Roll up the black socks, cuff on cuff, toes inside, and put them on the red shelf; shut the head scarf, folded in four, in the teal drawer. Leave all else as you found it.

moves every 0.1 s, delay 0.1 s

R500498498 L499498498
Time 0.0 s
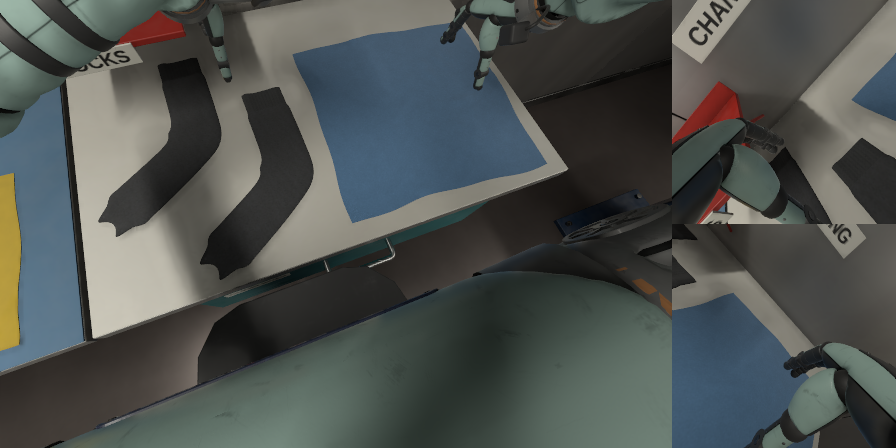C571 R553579346500600500465500594081t513490603i518589604m503590605e608498280 L460580346500600500535500406081t513510603i518411604m503411605e408555282 E479563

B498496503
L500498499 B495486510
B490472519
B486460527
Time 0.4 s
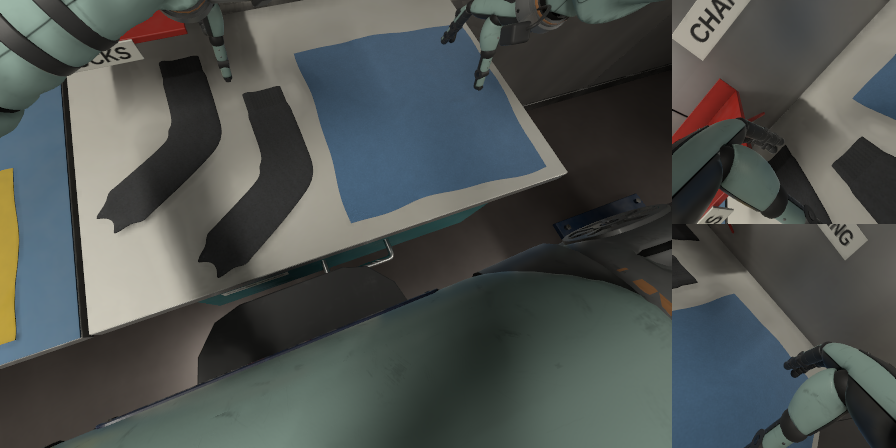C570 R554579346500600500465500594081t513490603i518589604m503590605e610498280 L461580346501600500535499406081t513510603i518411604m503411605e410555283 E479563

B483452532
L505498499 B481447535
B481446537
B482449535
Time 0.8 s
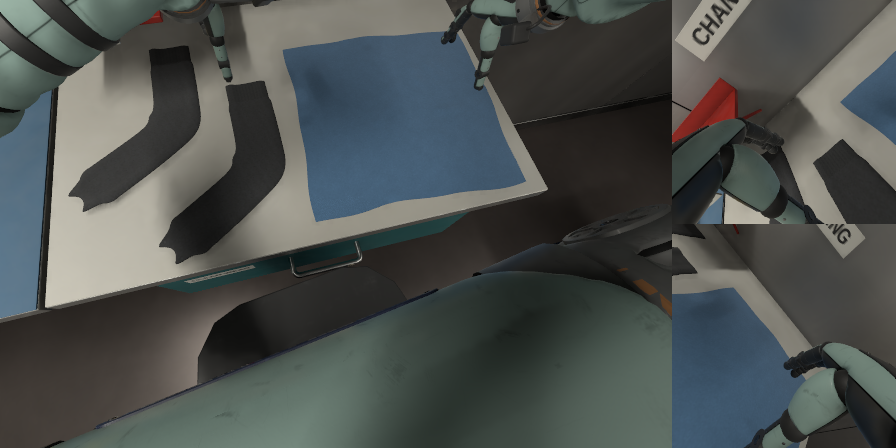C570 R553579346500600500465500594081t513490603i518589604m503590605e606498279 L460579346500600500535500406081t513510603i518411604m503411605e406555284 E479563

B485457529
B489468522
B493480513
hold
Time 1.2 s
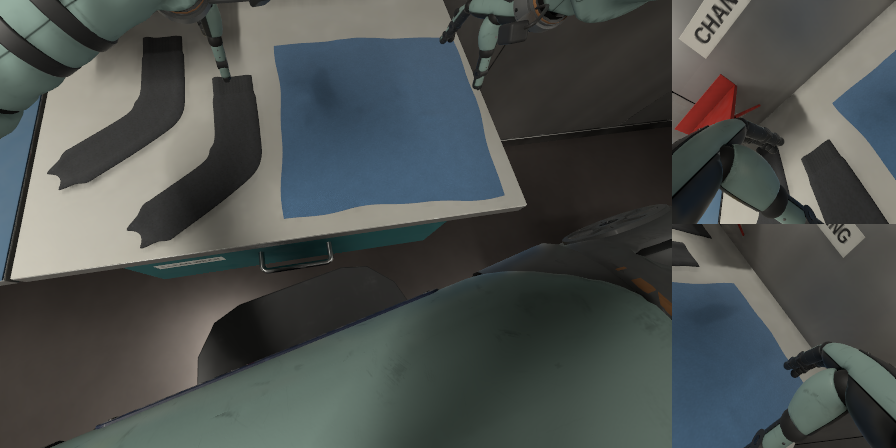C571 R552579346499600500465500594081t513490603i518589604m503590605e606498280 L459579346500600500535500406081t513510603i518411604m503411605e405555283 E479563

hold
hold
hold
hold
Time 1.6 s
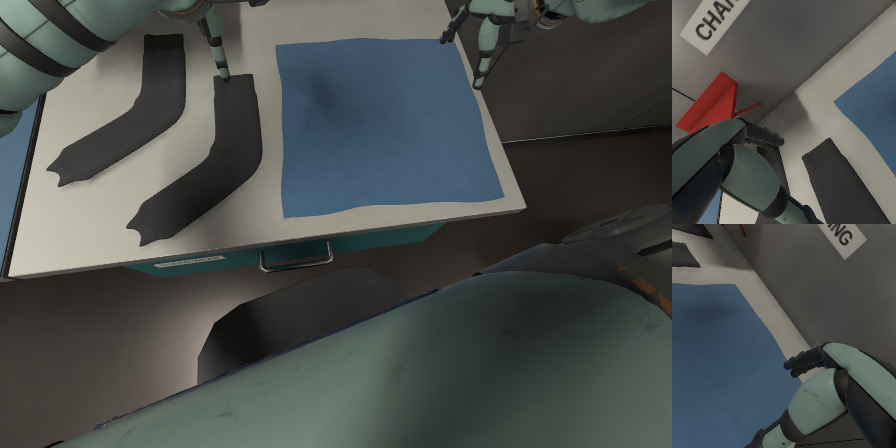C570 R553579346500600500465500594081t513490603i518589604m503590605e609498281 L460580346500600500535500406081t513510603i518411604m503411605e409555282 E479563

hold
hold
hold
hold
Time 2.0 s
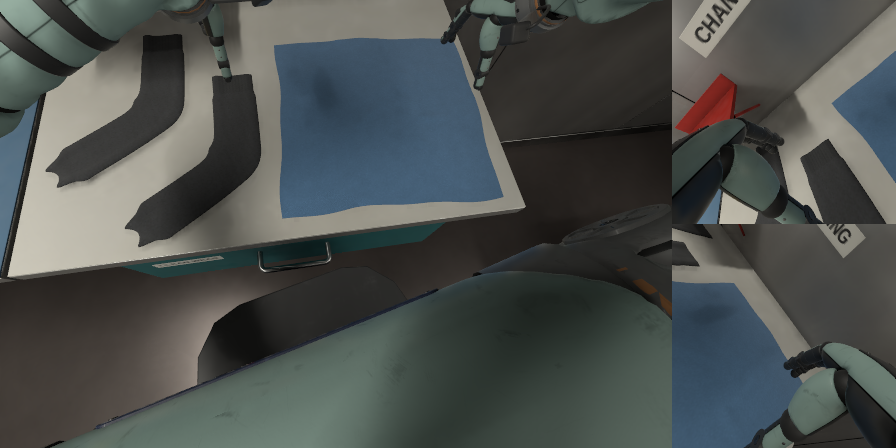C571 R553579346500600500465500594081t513490603i518589604m503590605e608498280 L460579346500600500535500406081t513510603i518411604m503411605e408555282 E479563

hold
R500500499 L500501499
R500508499e497507503 L500508499e496498503
R500517499e492511503 L500517499e491498506
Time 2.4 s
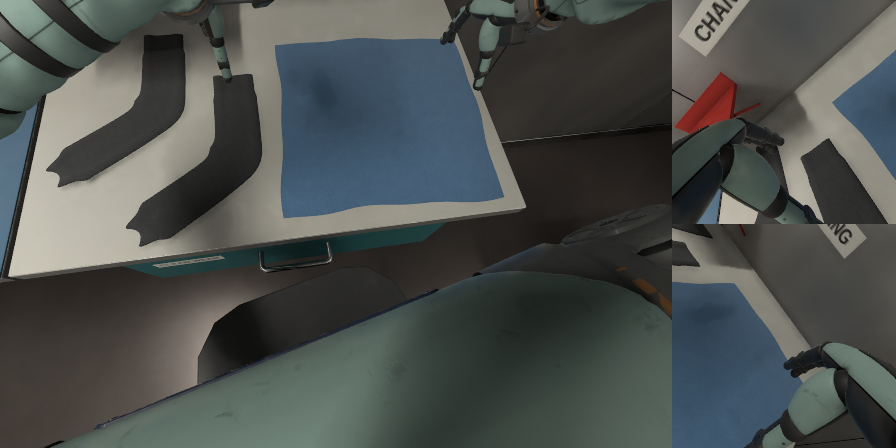C571 R553580346500600500465500594081t513490603i518589604m503590605e609498281 L460580346500600500535500406081t513510603i518411604m503411605e409555282 E479563

R499522500e490514503 L498522500499500499500e490502508
R499519500e489512501 L498520500e491500508
R499514498e487508497 L499514498500500500500e493496508
R500505496e489502496 Le495488505
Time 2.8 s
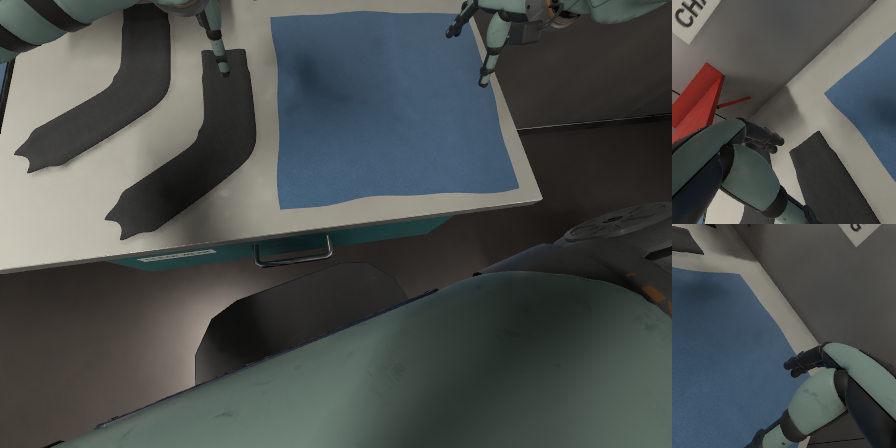C573 R555579342500600500465500594081t513490603i518589604m503590605e607494276 L462580341500600499535499406081t513510603i518411604m503411605e406546280 E479563

R501498496 L500496497501500500500
Le500492499
hold
L500500499
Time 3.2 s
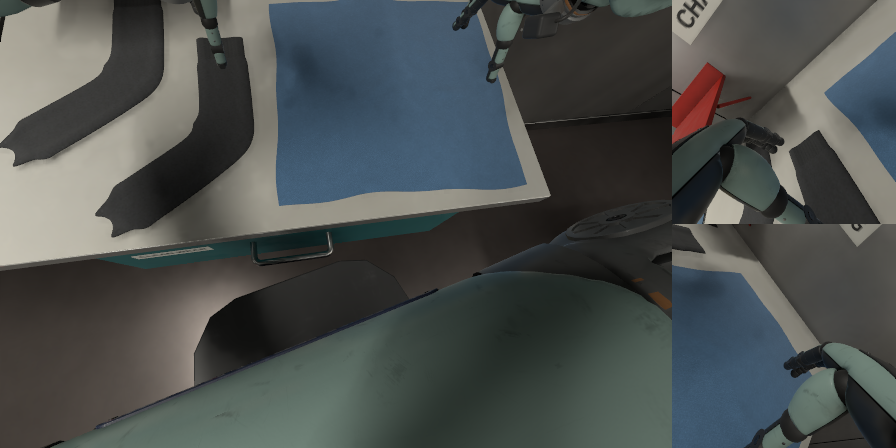C573 R556576339500600500465500594081t513490603i518589604m503590605e604489272 L463577339500600500534500406081t513510603i518411604m503411605e405537280 E479563

hold
hold
R499500498499502501500e506507504
R498503498498504502500e514516507
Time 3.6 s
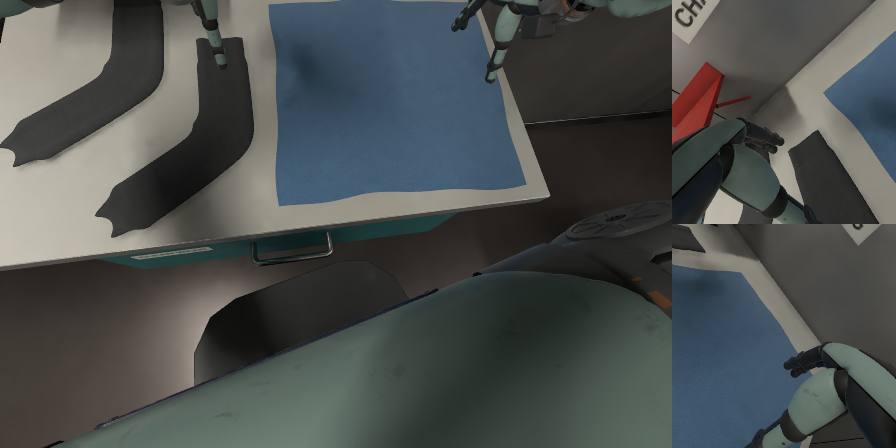C573 R556577339499600500466500594081t513490603i518589604m503590605e605490272 L463577339500600500534500406081t513510603i518411604m503411605e406537280 E479563

R497506497497506502500e520526511
R493509497496507503500e524536515
R487511496495507503500e525546521
R479512494494507503500e521555528
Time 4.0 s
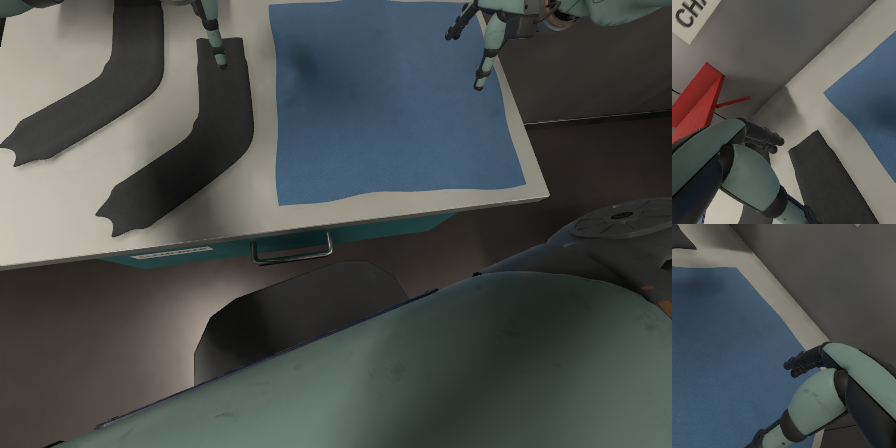C573 R553581339495600494475504597081t513490603i518589604m503590605e612500276 L463577339500600500534500406081t513510603i518411604m503411605e405537280 E479563

R472511493494505502500e514561535
R465508492495502500500e504563541
R460504491497499498500e490561546
R456499491500496497500e479556547
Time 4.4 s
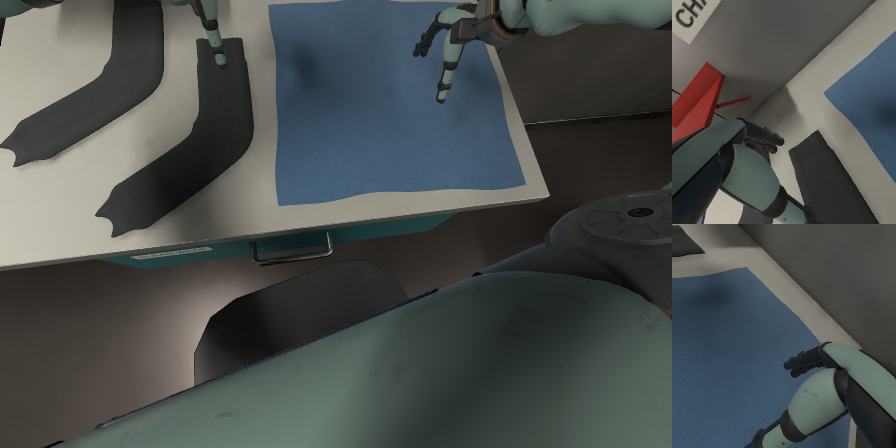C573 R540585336492599486480512597081t513490603i518589604m503590605e618524290 L463577339500600500534500406081t513510603i518411604m503411605e405537280 E479563

R455493491503494497500e468549545
R457488491506493497500e461540541
R461486491507493497500e460531535
R467485492508493498500e462522527
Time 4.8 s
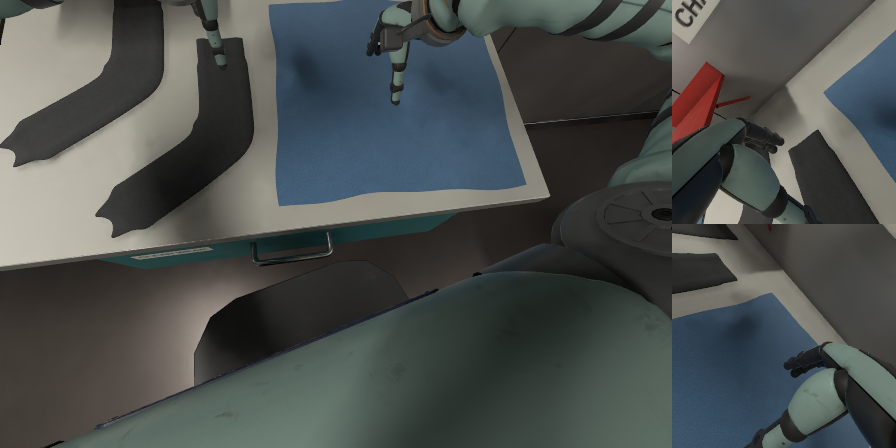C573 R524583333497599490474509596081t513490603i518589604m503590605e606545309 L463577339500600500534500406081t513510603i518411604m503411605e406537280 E479563

R474486493507494498500e469515520
R483490494505496499500e478510513
R492494497503498500500
R497498498
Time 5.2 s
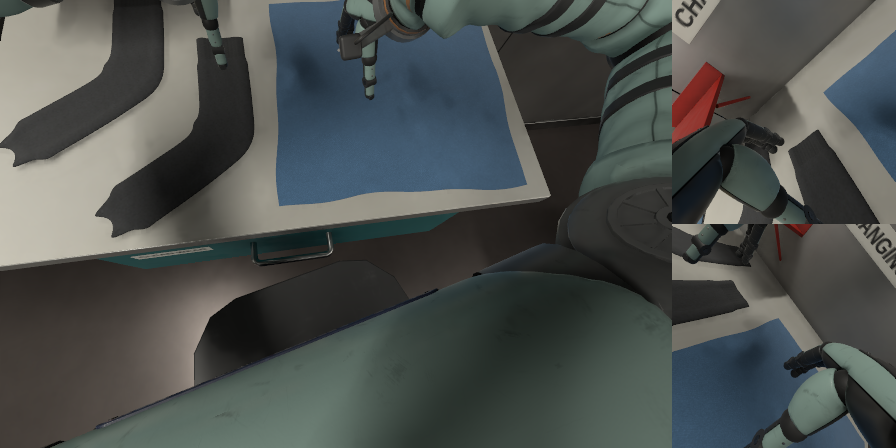C574 R512578331500600499466501594081t513490603i518589604m503590605e593551319 L463577339500600500534500406081t513510603i518411604m503411605e406537280 E479563

hold
hold
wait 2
R500497498
hold
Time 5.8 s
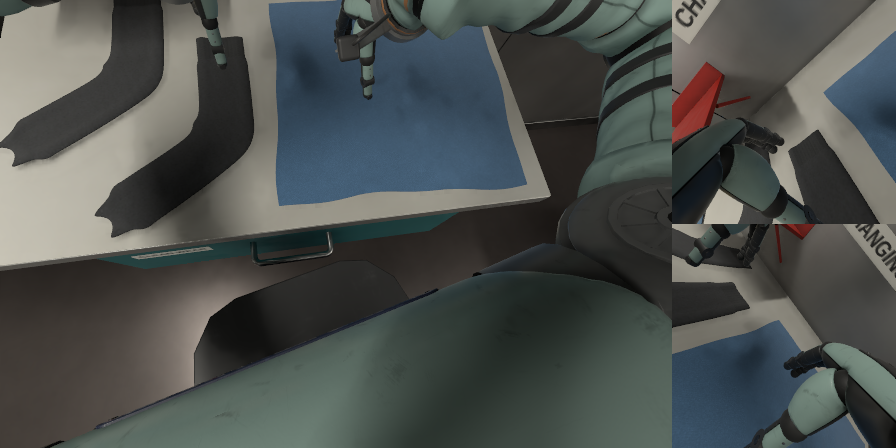C574 R512578331500600500465500594081t513490603i518589604m503590605e592551319 L463577339500600500534500406081t513510603i518411604m503411605e406537280 E479563

hold
hold
E507491
E527469
E551441
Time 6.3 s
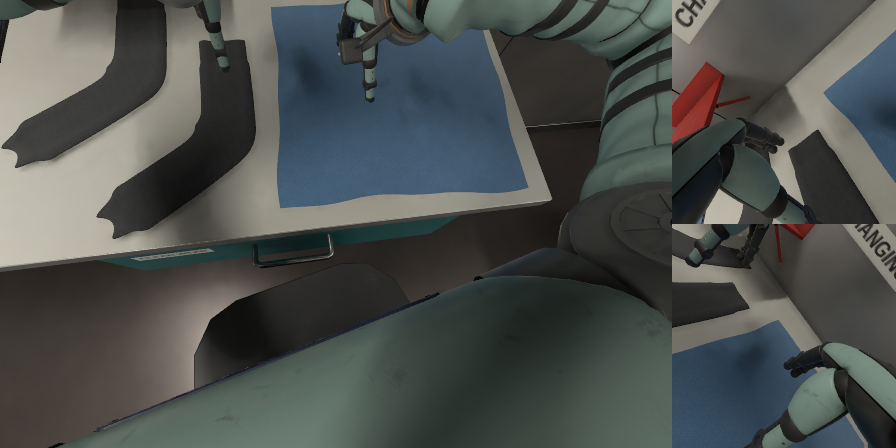C573 R513578330500600500467500594081t513490603i518589604m503590605e593551317 L465577339500600500533500406081t513510603i518411604m503411605e406537281 E480562

E566424
E561428
E540453
hold
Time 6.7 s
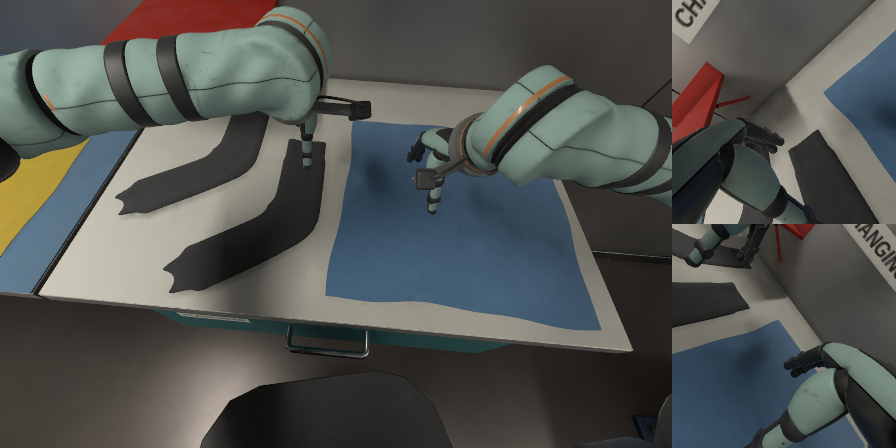C559 R534581319500600500488500599081t513490603i518589604m503590605e609555289 L489581339500600500511500401081t513510603i518411604m503411605e419541295 E493547

hold
hold
hold
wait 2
R484500503t500503501i500497501m500497500 L485501497500505500500t500497501i500503501m500503500
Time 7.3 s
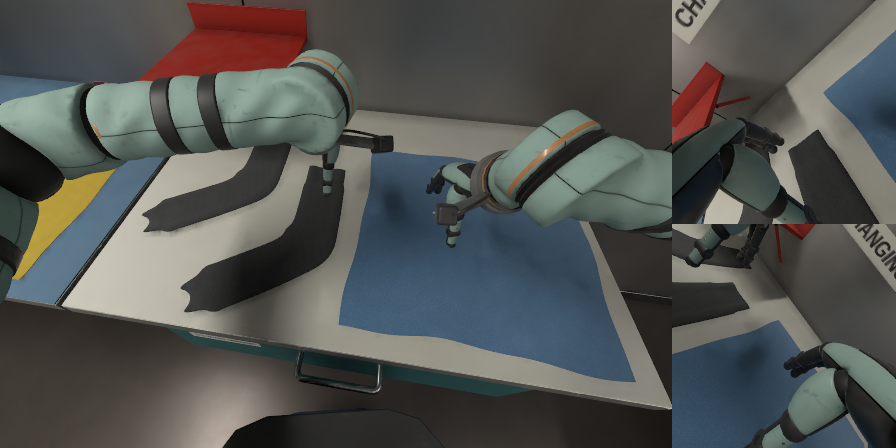C554 R540583315500600500495500600081t513490603i518589604m503590605e613556280 L496582338500600500505500400081t513510603i518411604m503411605e424542299 E497542

R467503509t500509501i500491501m500491500 L469504495501512500500t500492501i500509501m500509500
R449507515500500501500t500512501i500489501m500488500e454515534 L450508493501518500500t500488501i500511501m500512500
R436509519501499502500t500512500i500488500m500488500e442519535 L437510491501523500500t500488500i500512500m500512500
R430510520501499503500t500511500i500490500m500488500e436518531 L433511490501525500500t500489500i500510500m500512500
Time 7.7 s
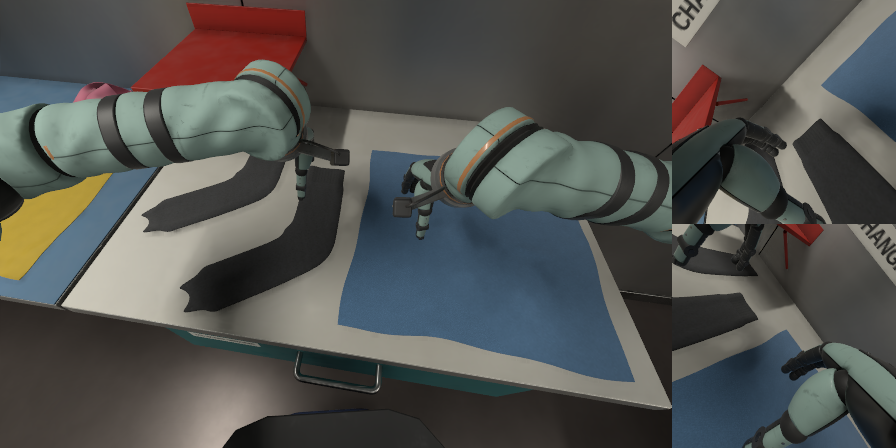C554 R527585320499600499495501600072t513497605i518581606m503582605e601559291 L484584337500600501488501401072t513503605i518419606m503418605e408547294 E497542

R430510519t500511500i500489500m500488500e434517524 L433512490501525500500t500489500i500511500m500512500
R431509519502499503500t500507500i500489500m500489500e434516516 L434511490500526501500t500493500i500507500
R432510520502499503500t500510500i500496500m500498500e435514508 L434510490500526501500t500490500i500505500m500502500
R433511521501499503500t500501500i500499500m500499500 L435511490501525500500t500499500m500502500
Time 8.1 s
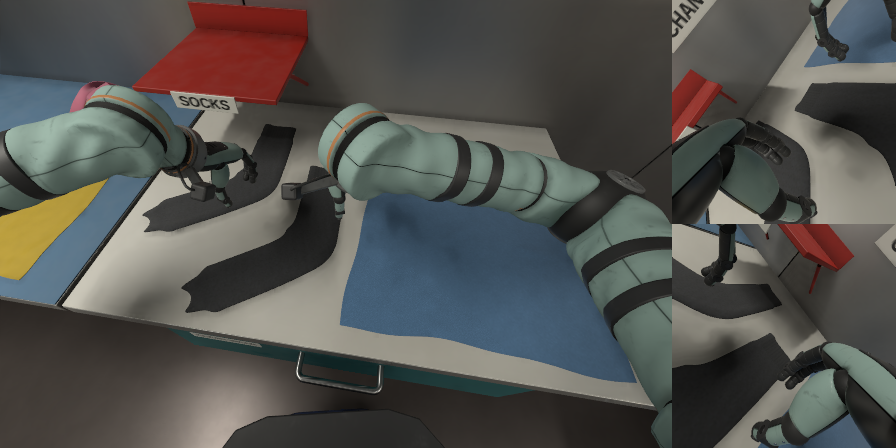C554 R501589328497600499494501600049t513508605i518569606m504570605e573564302 L459589333500600502456502410049t513492605i518430606m503431605e382552272 E497542

R436511522501499503500t500503500i500498500m500497500 L438511492501524500500t500496500i500504500m500504500
R448512526502500503500t500508499i500492499m500495499 L448512496501521500500t500493499i500506499m500504499
R462513532502500503500t501521495i500484497m500491498 L460513500501518500500t501478495i500515497m500508498
R473514537502499503500t500502500i500498500m500499500 L471514503500516500500t500498500i500502500m500501500
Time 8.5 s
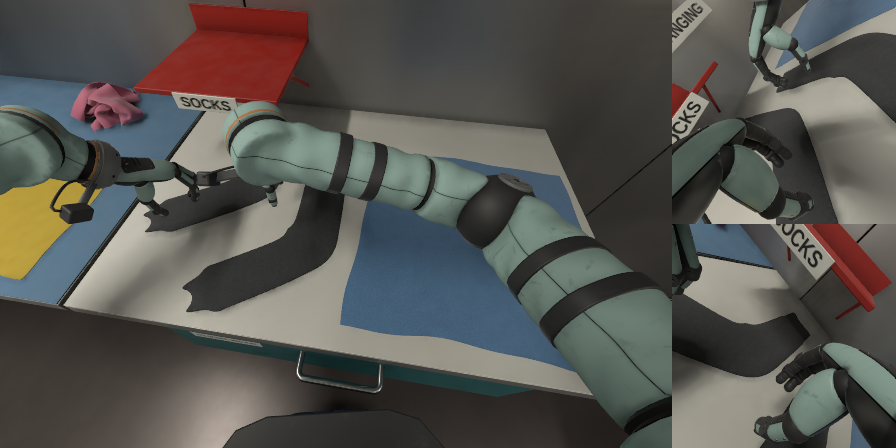C554 R470596340495600499493500600037t513514605i518564605m504565605e547566303 L429596330501600504424503435037t513486605i518436605m503435605e371550254 E497542

R480513538502499503500t500495501i500505501 L477513504500514501500t500505501i500497501
R486510531502500503500 L483510503500511501500
R491507522 L488507502500507500500
R496503511 L494503500501503500500
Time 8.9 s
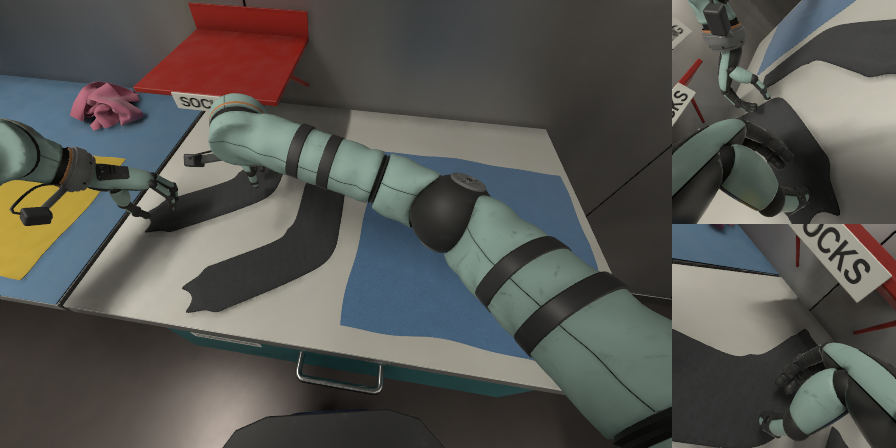C554 R460602355493600500493500600033t513517604i518562606m504563605e533563299 L418602332502600504412504453033t513483604i518438605m503437605e371555253 E497542

R500499503 L499500499501501501500
R502498500
hold
hold
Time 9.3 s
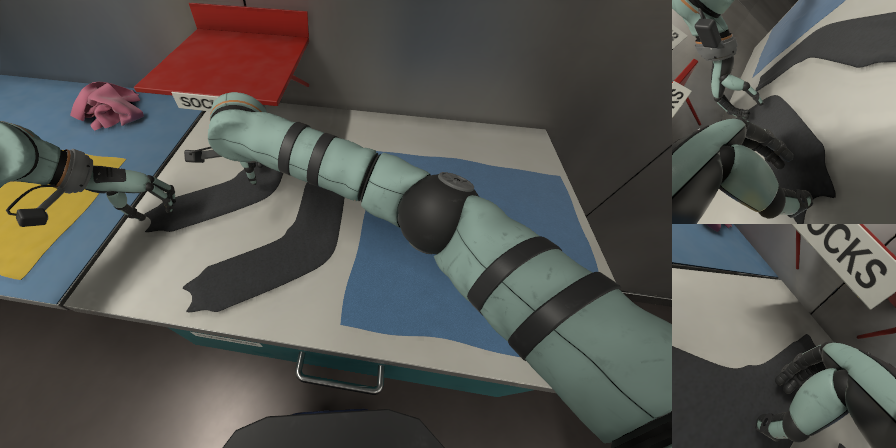C554 R458603359492600501493498600035t513516605i518564606m503563605e530563299 L416603332502600505411504456035t513485605i518437606m503437605e371556253 E497542

L501498499
R502498499 L502497498
R503498498 L502496498
R503498498
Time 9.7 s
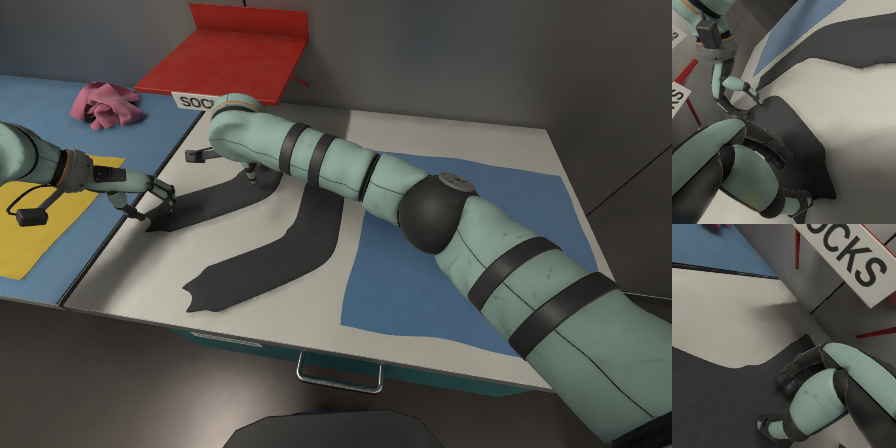C554 R459603359492600501493498600036t513516605i518564606m503563605e530563299 L416603332502600505411504455035t513485605i518437606m503437605e371556253 E497542

hold
hold
hold
R501500499 L501500499
R501501501 L501502501
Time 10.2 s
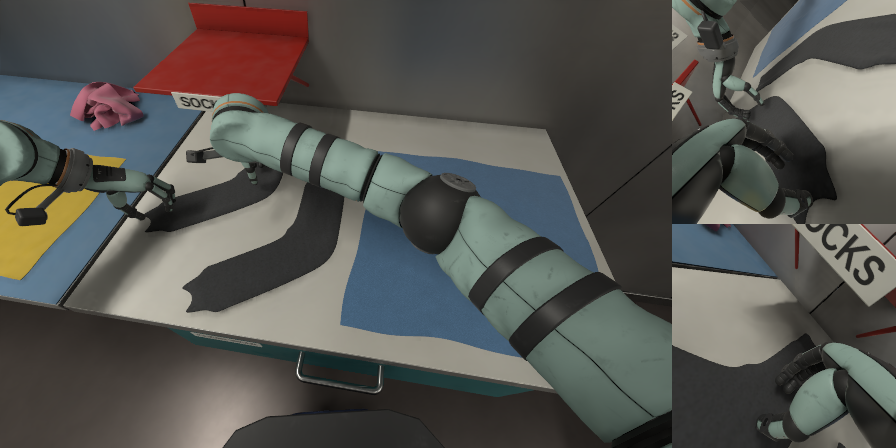C554 R459603359492600501493498600036t513516605i518564606m503563605e531563299 L416603332502600505411504455035t513485605i518437606m503437605e371556253 E497542

R501502502 L501502502
R501503502500499500500 L501502502
R501503501 L500503501
R501503499 L500504499
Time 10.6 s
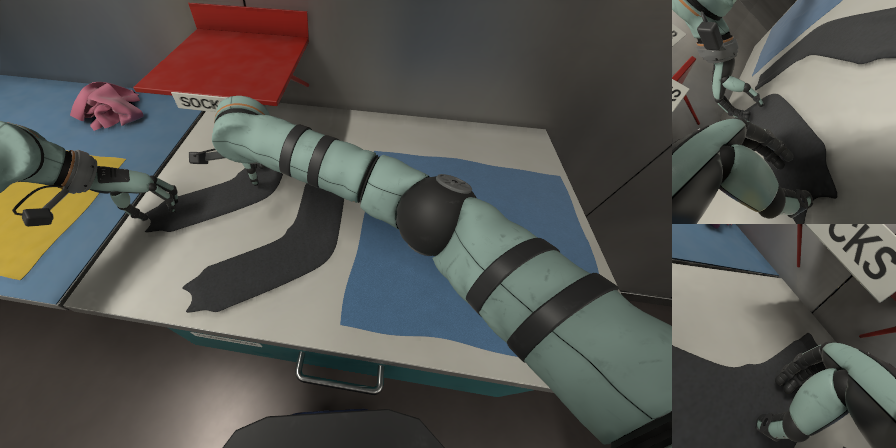C554 R459605360492600501492498600036t513516605i518564606m503563605e530563298 L416605333502600505411504455035t513485605i518437606m503437605e372557254 E497542

R501504498 L501504499
R502504498 L501504499
R502504499 L501504499
R502504499 L501504499
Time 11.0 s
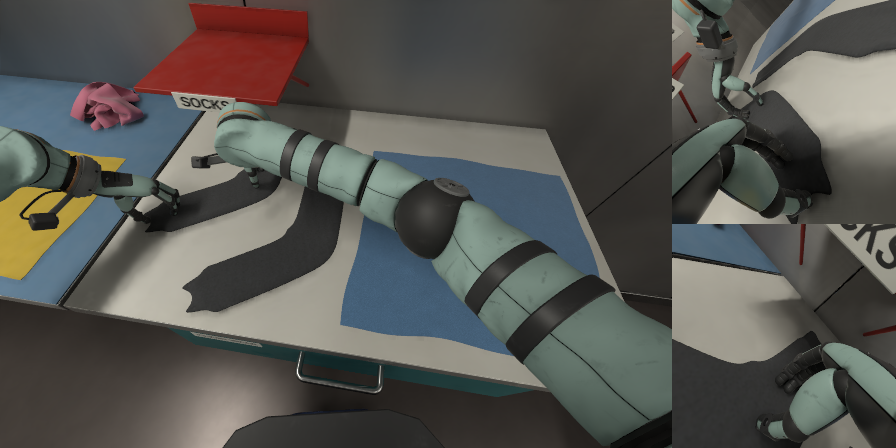C554 R459607360492600501492498600035t513516605i518564606m504563605e529564298 L416607333502600505411504455035t513485605i518437606m503437605e372558254 E497542

R502498499 L501497499
R501498499t499499500 Li500499500
Rt499498500
L501498499
